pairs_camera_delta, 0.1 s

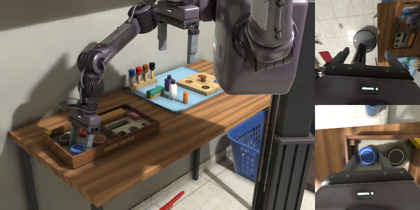R -259 138 1290, -22 95 22, -73 -31 61, 66. L 48 -134 981, -1 89 45, -56 -37 74, 110. Base. Camera 734, 1 -90 -44

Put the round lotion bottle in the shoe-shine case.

R: position x=+0 y=-5 z=-2 | L: position x=+0 y=+0 z=+0 | base forward=+0 left=+0 turn_left=+0.0
